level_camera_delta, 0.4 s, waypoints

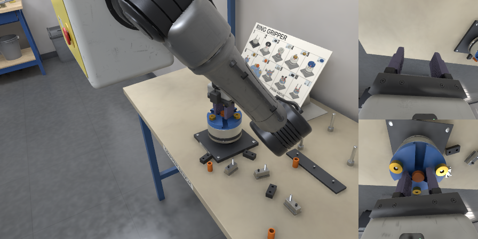R 89 566 824, 1 100 -1, 66 -1 -75, 35. L -37 469 1132, 0 100 0, 41 0 -91, 60. Base. Camera 698, -7 58 82, 99 11 0

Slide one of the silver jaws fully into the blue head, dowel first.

R500469488500501500500 B500500500
